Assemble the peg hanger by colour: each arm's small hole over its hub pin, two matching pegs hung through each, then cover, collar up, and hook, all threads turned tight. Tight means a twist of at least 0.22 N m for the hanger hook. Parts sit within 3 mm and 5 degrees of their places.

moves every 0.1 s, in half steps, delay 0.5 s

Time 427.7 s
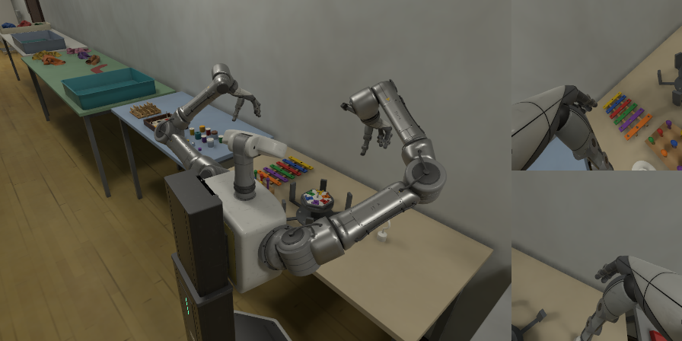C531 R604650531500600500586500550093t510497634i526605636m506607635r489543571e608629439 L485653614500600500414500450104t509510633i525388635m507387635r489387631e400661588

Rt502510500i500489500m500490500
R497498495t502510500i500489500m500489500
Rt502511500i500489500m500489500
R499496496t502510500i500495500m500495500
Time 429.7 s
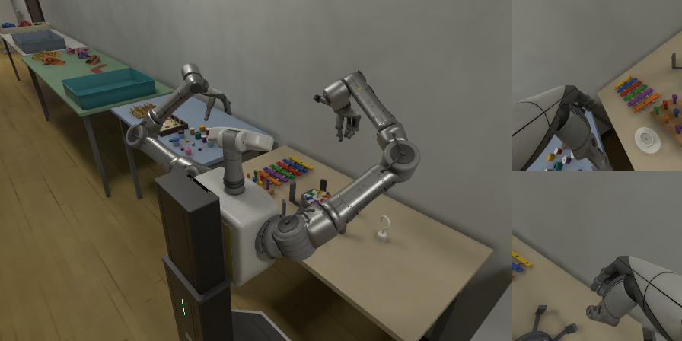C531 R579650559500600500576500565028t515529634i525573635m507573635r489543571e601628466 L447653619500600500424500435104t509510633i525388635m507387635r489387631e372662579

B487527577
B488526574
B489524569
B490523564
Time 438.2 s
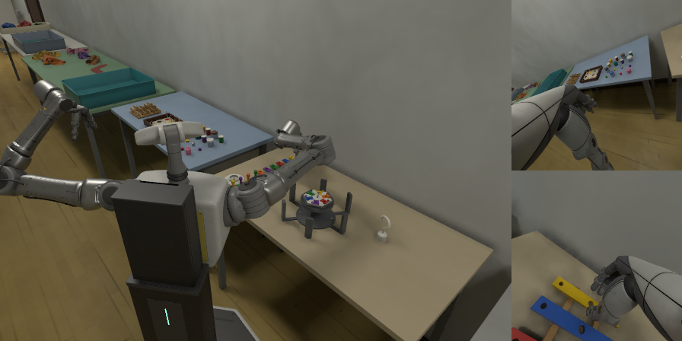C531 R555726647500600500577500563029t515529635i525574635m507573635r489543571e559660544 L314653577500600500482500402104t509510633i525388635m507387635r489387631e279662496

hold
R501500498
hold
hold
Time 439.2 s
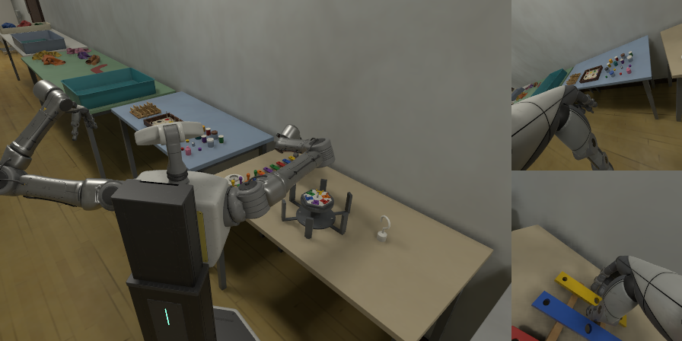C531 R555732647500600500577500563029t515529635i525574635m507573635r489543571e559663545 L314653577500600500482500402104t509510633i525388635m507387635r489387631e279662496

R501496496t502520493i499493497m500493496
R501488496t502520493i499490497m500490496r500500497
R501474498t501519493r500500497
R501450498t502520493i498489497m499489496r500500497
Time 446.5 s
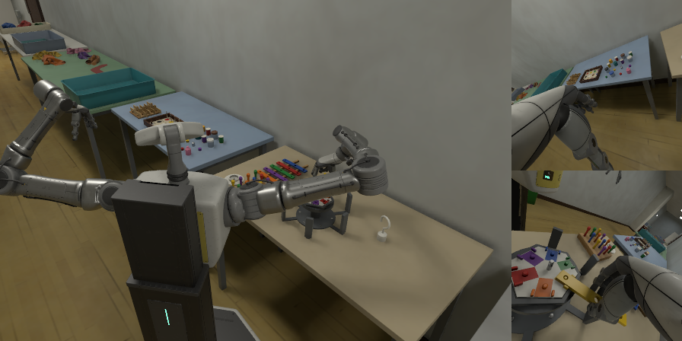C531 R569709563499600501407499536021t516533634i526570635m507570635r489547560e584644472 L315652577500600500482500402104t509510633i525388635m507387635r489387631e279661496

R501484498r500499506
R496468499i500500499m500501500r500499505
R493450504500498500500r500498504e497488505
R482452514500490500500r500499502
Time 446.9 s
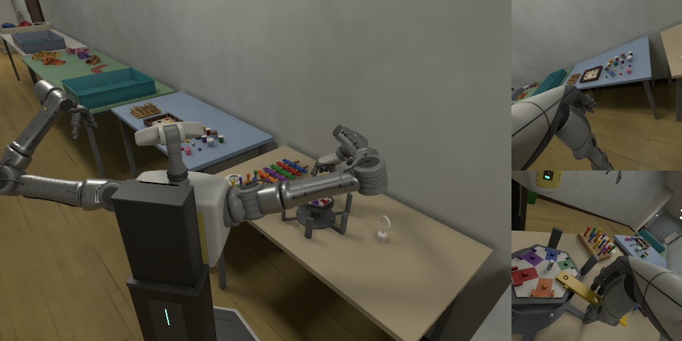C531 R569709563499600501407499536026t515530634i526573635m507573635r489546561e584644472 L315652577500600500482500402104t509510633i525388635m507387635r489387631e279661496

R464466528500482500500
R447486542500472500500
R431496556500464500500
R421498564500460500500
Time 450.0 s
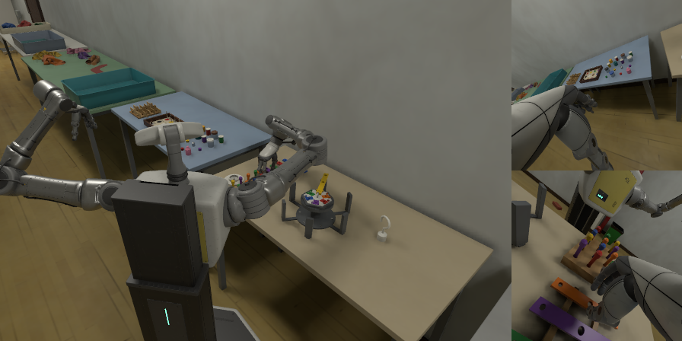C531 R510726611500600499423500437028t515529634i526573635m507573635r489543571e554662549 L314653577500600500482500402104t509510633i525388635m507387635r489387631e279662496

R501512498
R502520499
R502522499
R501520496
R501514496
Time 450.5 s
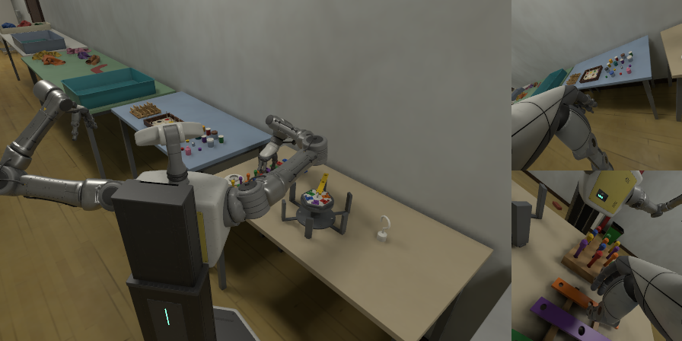C531 R510726610500600500423500437028t515529634i526573635m507573635r489543571e554662549 L314653577500600500482500402104t509510633i525388635m507387635r489387631e279662496

R501506498
hold
hold
hold
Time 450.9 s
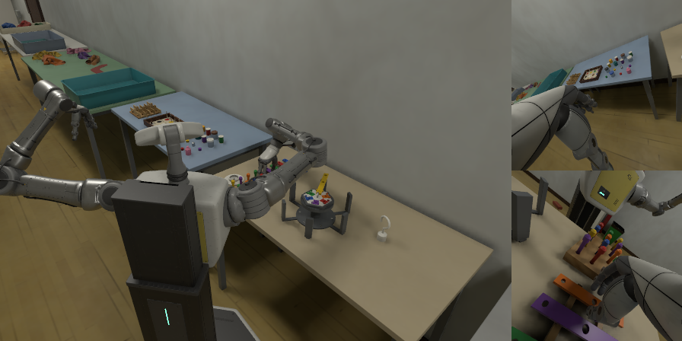C531 R510730611500600499423499436028t515529634i526573635m507573635r489543571e554665550 L314653577500600500482500402104t509510633i525388635m507387635r489387631e279662496

Rt500502500i500498500m500497500
Rt501504500i500497500m500495500
Ri500497500
Rt500503500i500496500m500496500
Rt500503500
Rt500505499i500499500m500497499
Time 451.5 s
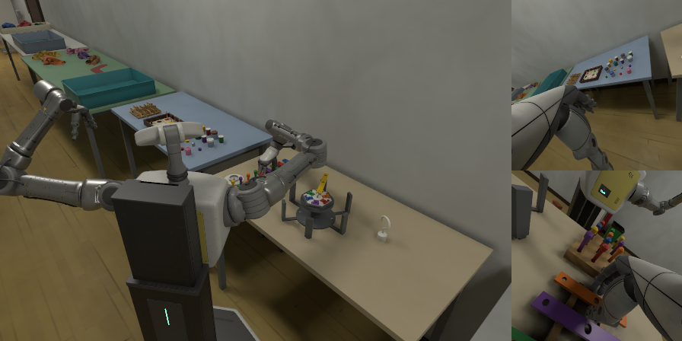C531 R510732610500600499423500437028t515529634i526573635m507573635r489543571e554666550 L314653577500600500482500402104t509510633i525388635m507387635r489387631e279662496

Rt502520493i499492497m500491495r500500498
Rt503532486i498486494m499485492r500500497
R503492497t503529488i498487495m499486493r500500497
R503482497t502527489i498486496m499485494r500500497
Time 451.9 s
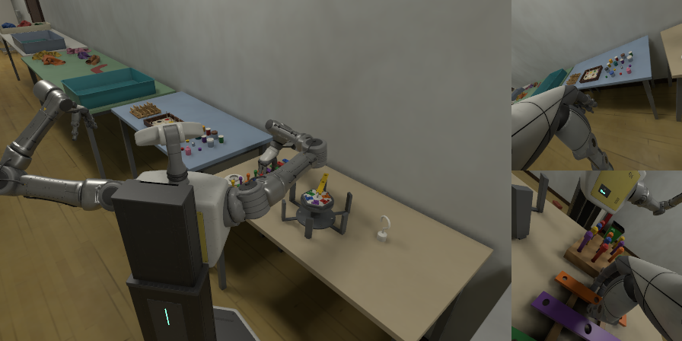C531 R510732610500600499423500437021t516532634i526569635m507569635r489543571e554666550 L314653577500600500482500402104t509510633i525388635m507387635r489387631e279662496

R501462498t502527489r500500497e496474501
R501438498t502526489m500486494r500500497
R503416495500502500500t502524491i498488496m500487495r500501497
R507400489500506500500t501520493i498489497m500489496r500501497
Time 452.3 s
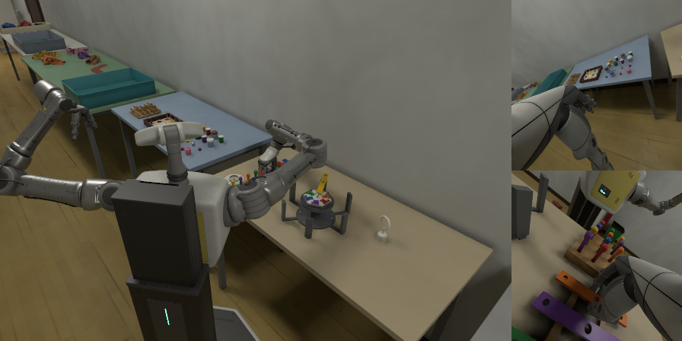C531 R510732610500600500423500437016t516535633i526568634m507567634r489544569e554666550 L314653577500600500482500402104t509510633i525388635m507387635r489387631e279662496

R520400480500514500500t501518494i498491497r500501497e517448474
R535414468500526500500t500516495i499492497m499490496
R552438452500540500500t500514496i499493498m499491497r500501498
R567464437499554502500t500514496i499494498m499493497
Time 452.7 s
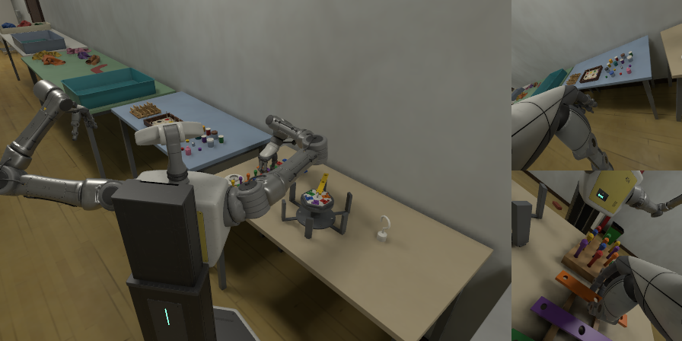C531 R510724611500600500423500437016t516535633i526568635m506567635r489544565e554661549 L314652578500600500482500402104t509510633i525388635m507387635r489387631e279662496

R575484429499560502500t500514496m500493497r500502499e573476383
R579494428499562502500t500514496
R577498428500562500500t500515495
R578500426500562500500t500516495m500492497
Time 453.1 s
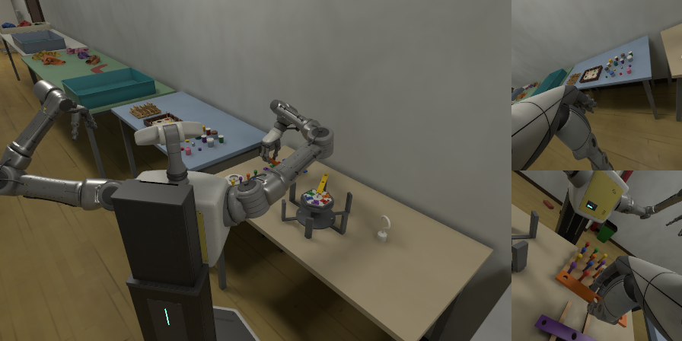C531 R514703607500600500416500446017t516534633i525568635m507567635r489545562e559650542 L314653578500600500482500402104t509510633i525388635m507387635r489387631e279662496

R578500426499564502500t500516495i499493498
R578500426499564502500t500517495
R577498428500562500500t500517495m499491496
R577498429500560500500t500516495
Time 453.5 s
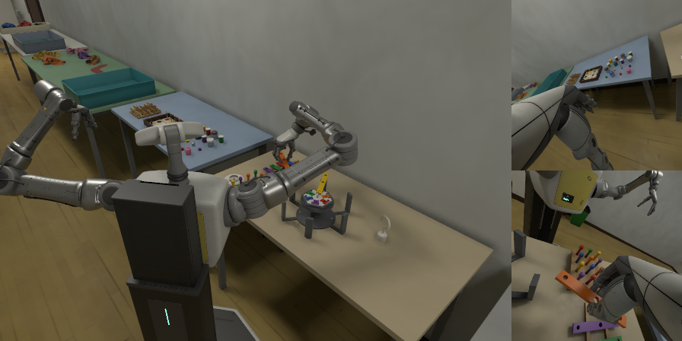C531 R530698593500600500401500487017t516534634i525568635m507567635r489547560e575645516 L315652577500600500482500402104t509510633i525388635m507387635r489387631e279662496

R575498429500560500500t500516495
R575498427500562500500t500516495m500492497
R575498427500562500500t500516495
R577500428500562500500t500516495e469494401
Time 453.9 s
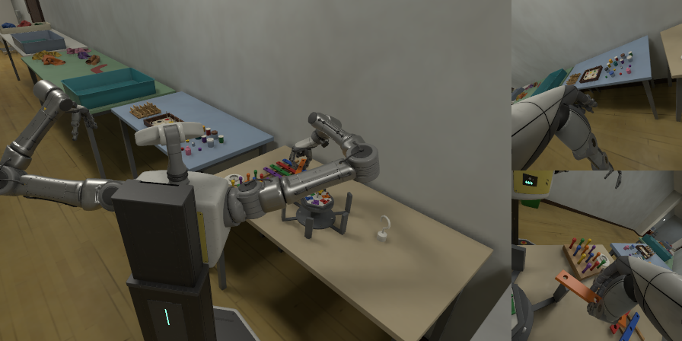C531 R547699577500600500406500535017t516534634i525568635m507567635r489547560e583642485 L315652577500600500482500402104t509510633i525388635m507387635r489387631e279662496

R572500432498558499500t500516495e467496413
R562498440498552499500t500515495
R550508453499540498500t500515495m499492496
R534522468501528498500t500515495
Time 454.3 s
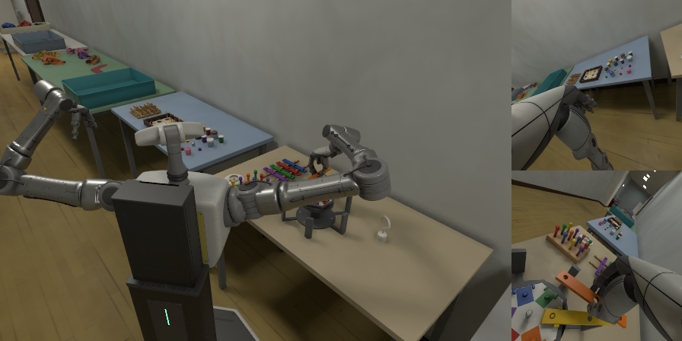C531 R564699561500600500433499574017t516534634i525568635m507567635r489547560e581640458 L315652577500600500482500402104t509510633i525388635m507387635r489387631e279661496

R520532480501516498500t500515495
R509530490t500517495m499491497
R501520496500502500500t500518494
R499508498t500518494i499492497m500491496
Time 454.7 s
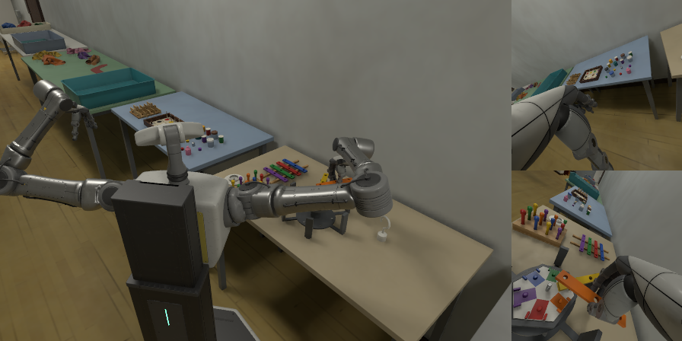C531 R580699547499600500472500596017t516534634i525568635m507567635r489547560e574638438 L315652577500600500482500402104t509510633i525388635m507387635r489387631e279661496

Rt500518494
Rt500517494i499492498
Rt500518494
Rt500519494i499492498m499490496
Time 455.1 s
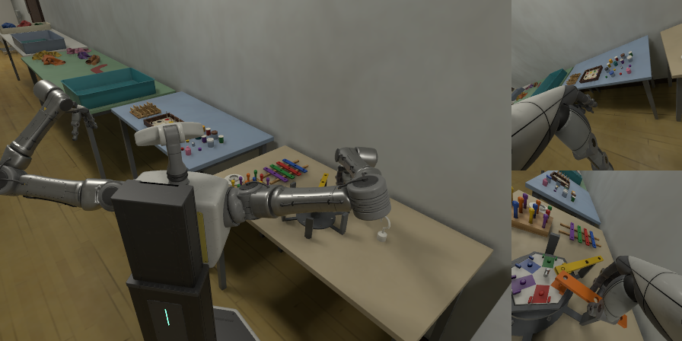C531 R585705542500600500485500599017t516534634i525568635m506567635r489547560e571637434 L315652577500600500482500402104t509510633i525388635m507387635r489387631e279661496

Rt500518494
R500500500t499517494m499491496
Rt499517494
Rt499517494
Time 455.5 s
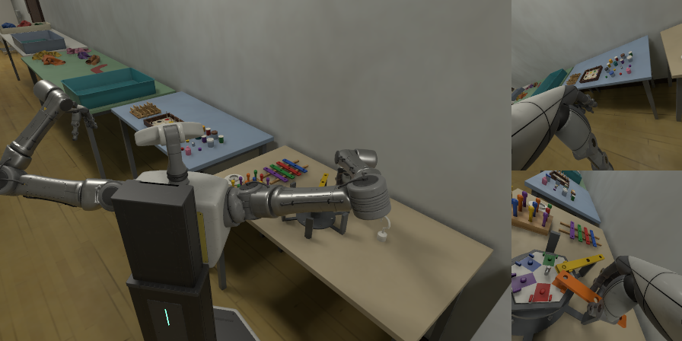C531 R585706542500600500486500599017t516534634i525568635m507567635r489547560e571637434 L315652577500600500482500402104t509510633i525388635m507387635r489387631e279661496

R499498498t499517495
Rt499517495
Rt499517494
R501502498502496499500t499517494
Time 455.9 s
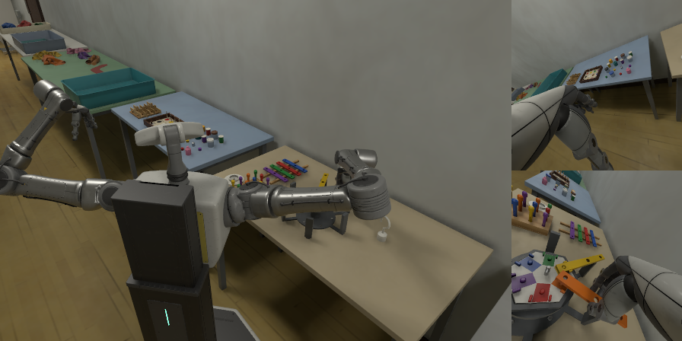C531 R585706542500600500486500599017t516534634i525568635m506567635r489547560e571637435 L315652577500600500482500402104t509510633i525388635m507387635r489387631e279661496

R501508498502490499500t499517495i499493498m500492497
R499508496t499516495
R501504496t499517495
R501502498t498516495
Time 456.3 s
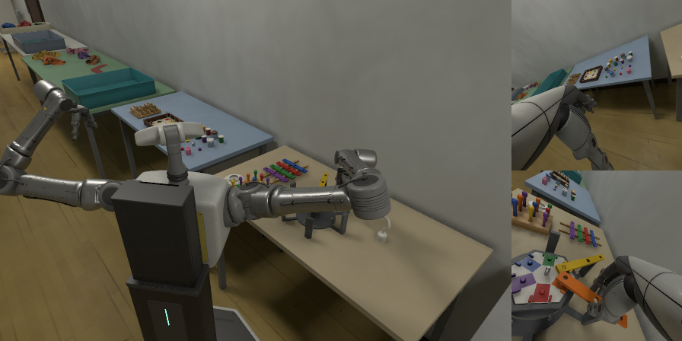C531 R585706542500600500486500599017t516534634i525568635m506567635r489547560e571637435 L315652577500600500482500402104t509510633i525388635m507387635r489387631e279661496

R499502502t498516495
Rt498516495
R499500502t498515495
R498500499t498515495i500493498
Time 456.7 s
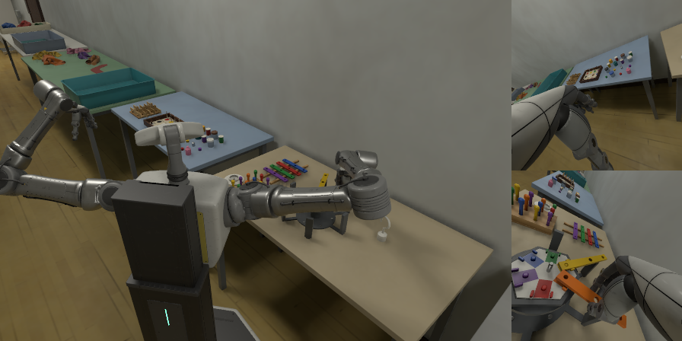C531 R585708542500600501481499598017t516534634i525568635m506567635r489547560e571637435 L315652577500600500482500402104t509510633i525388635m507387635r489387631e279661496

R499500496t498515495
R500502494t498515495i499494498
Rt498515495i499494498
R499502496500502500500t498515495m500492497
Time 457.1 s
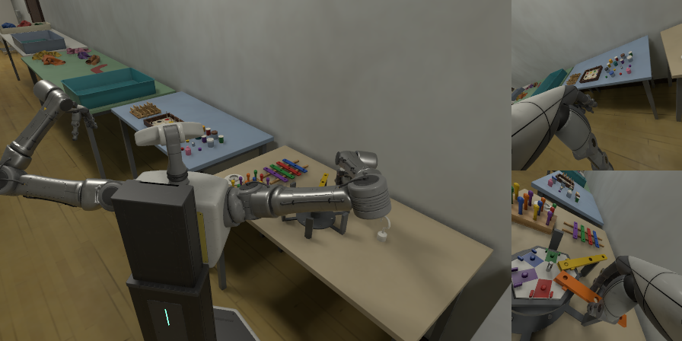C531 R585708543500600501482499598017t516534634i525568635m506567635r489547560e572637435 L315652577500600500482500402104t509510633i525388635m507387635r489387631e279661496

R501502496500506500500t498515495
R501502498t498516495
Rt498516495i499493498
Rt498516495
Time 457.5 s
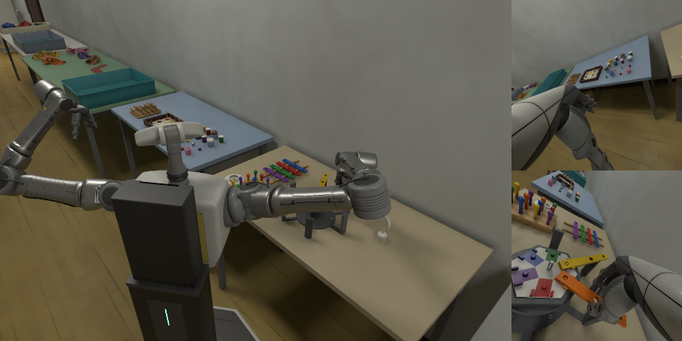C531 R585709542500600501482499598017t516534634i526568635m506567635r489547560e572637435 L315652577500600500482500402104t509510633i525388635m507387635r489387631e279661496

Rt498516495
Rt498516495i499494498
Rt498515495
Rt498515495
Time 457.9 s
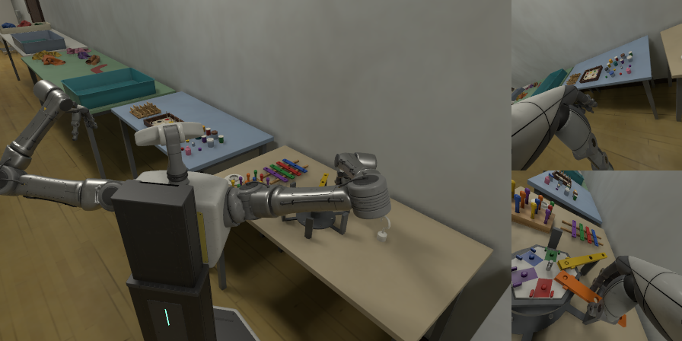C531 R585709542500600501484499599017t516534634i526568635m507567635r489547560e571637435 L315652577500600500482500402104t509510633i525388635m507387635r489387631e279661496

Rt498515495 Lr500502500
Rt498515495 Lr499521500
Rt498515495 Li501500500r499555485
Rt498515495 Lr500562458
Rt498515495 Lr501542445
Rt498515495 Lr502514459
Rt498515495
Rt498515495 Lr501500494
Rt498512497i499495499m499494498 Lt501496501i500502501m500502500
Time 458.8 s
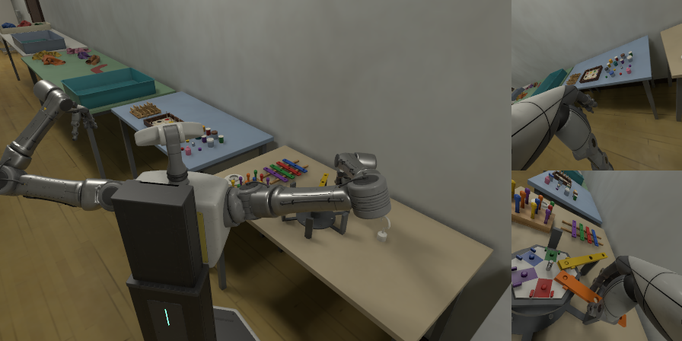C531 R585709542500600501484499599017t516534634i526568635m507567635r489547560e571637435 L315652577500600500482500402104t509510633i525388635m507387635r488415630e279661496

Rt499504499i500498499m500498499 Lt501493501i500506501m500505500
Rt500499500i500501500m500501500 L499496498t501491500i500509500m500508500
Lt502490500i500508499m500510500
Ri500501500m500501500 Lt502490500i500505498m500511500
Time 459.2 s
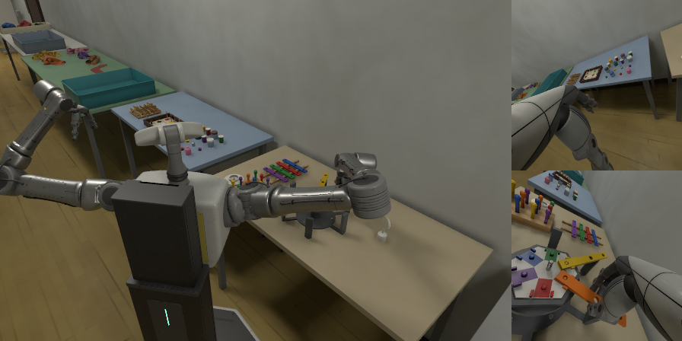C531 R585709542500600501484499599017t516534634i526568635m507567635r489547560e571637435 L315652577500600500482500402104t509510633i526388635m507387635r489457573e279661496

Rt500499500i500501500m500501500 Lt502490500i500505499m500511500
Rt500498500i500503500m500503500 Lt502490500i500507500m500511500
Rt500497500 Lt502490500i500510500m500510500
Rm500503500r500499502 Lt502490500i500510500m500510500
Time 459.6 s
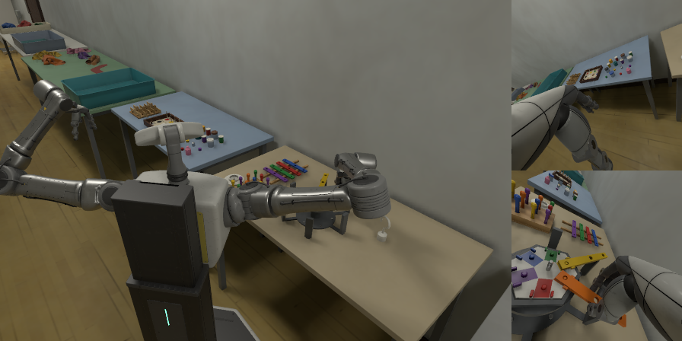C531 R585709542500600501484499599019t516533634i526568635m507568635r489547560e571637435 L315652577500600500482500402093t510503634i526395637m506393635r490457571e279661496

R499490498r500497506 Lt502490500i500511500m500510500
R499480498t500499500r500497507 Lt501491500i500511500m500511500
R501464498i500501500r500498507 Lt501491500i500511500m500510500
R501446498r500499505 Lt500498500i500505500m500505500
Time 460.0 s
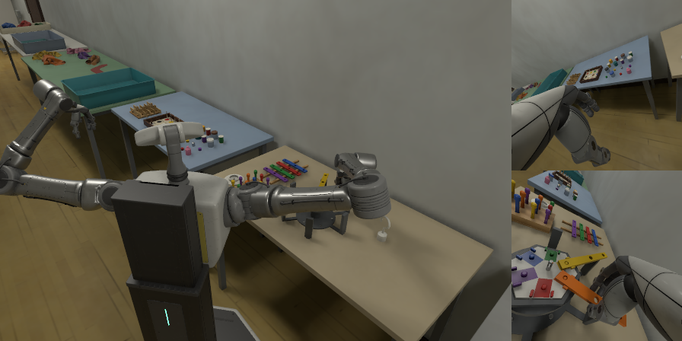C531 R585709542500600501484499599022t515531634i526570635m507570635r489547560e571637435 L315652577500600500482500402069t512490634i526404635m506407635r490457571e279661496

R499430498r500500503 Lt500498500i500505500m500503500
R499422498e498508491 Lt500499500i500501500
R501426498r500500501 Lt501487497i499506499m500507498r500499498
R501440498500500500500 Lt500499500i500502500m500501500r499500500
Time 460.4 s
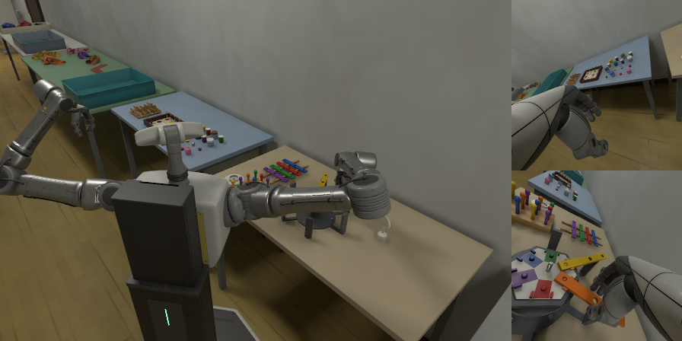C531 R585708542500600501484499599027t515529634i526572635m507573635r489544566e571637434 L315652577500600500482500402043t514478634i526418635m506420635r490457571e279661496

R501458498 Lt500495499i500503499m500503499
R499474498 Lt499505502i501499501m500497501r500500501
R501488498
Lt499503501
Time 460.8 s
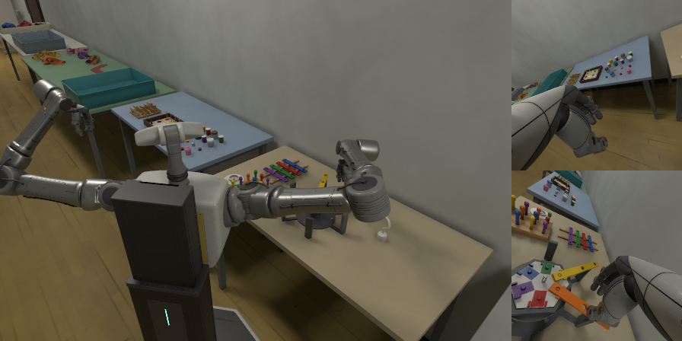C531 R585693542501600501484499599028t515529634i526573635m507573635r489543571e570637432 L314652577500600500482500402032t515474634i526425635m506426635r490457571e279661496

R501498498
hold
hold
hold
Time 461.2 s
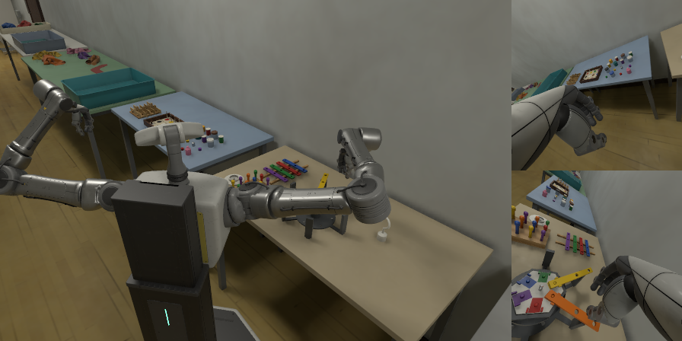C531 R585684542501600501484499599028t515529634i526573635m507573635r489543571e570638432 L315652577500600500482500402024t515469633i525428635m506429635r489457571e279661496

L499498496
L500496494
hold
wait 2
B500500497
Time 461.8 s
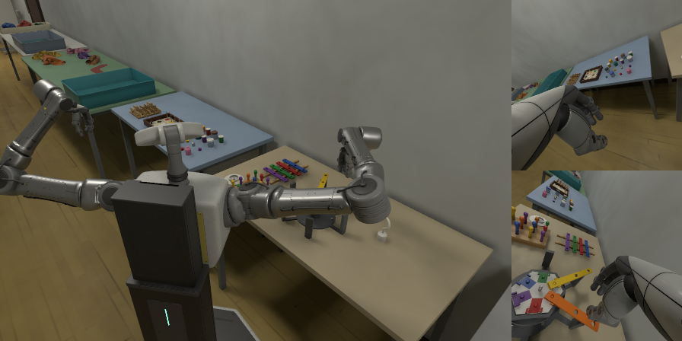C531 R585683542501600501484499599028t515529634i526573635m507573635r489543571e570638432 L315652577500600500482500402029t515472635i526427636m506427635r489456571e279661496

B500500489
B500500477
B500500465
B500500453
B500500444
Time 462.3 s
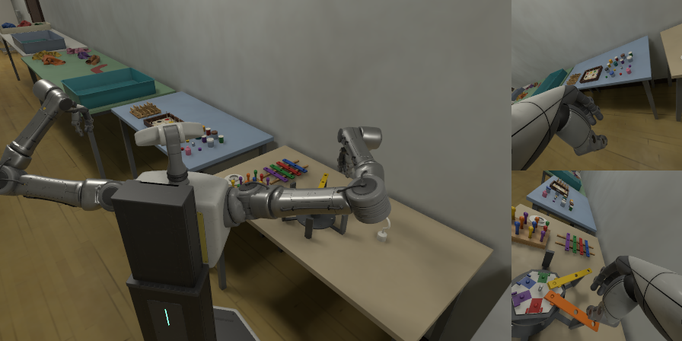C531 R585683542501600501484499599028t515529634i526573635m507573635r489543571e570638432 L315652577500600500482500402029t515472635i526427636m506427635r489456571e279661496

B501500437
B501500430
B500500427
B500500424
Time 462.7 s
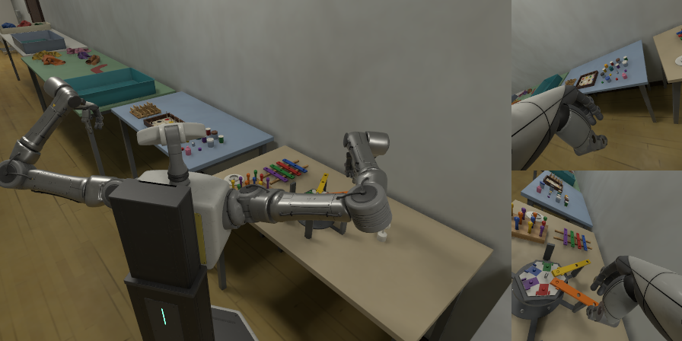C531 R591683529501600501492499600028t515529634i526573635m507573635r489543571e568638423 L324652586500600500474500404029t515472635i526427636m506427635r489456571e281661506

B500500425
B500500426
B500500432
B501500438
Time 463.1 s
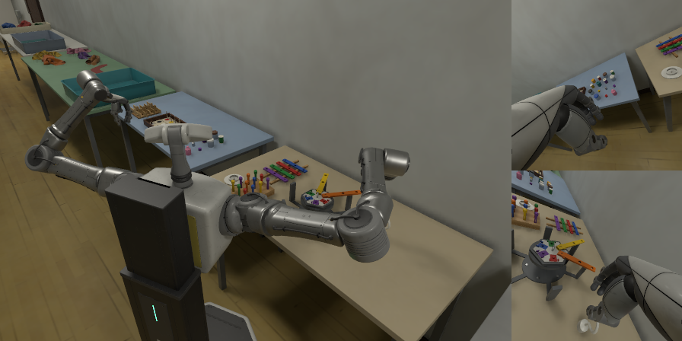C531 R601683495501600501513499599028t515529634i526573635m507573635r489543571e558638398 L351652605500600500455500411029t515472635i526427636m506427635r489456571e292661534

B501500446
B500500455
B500500467
B500500479
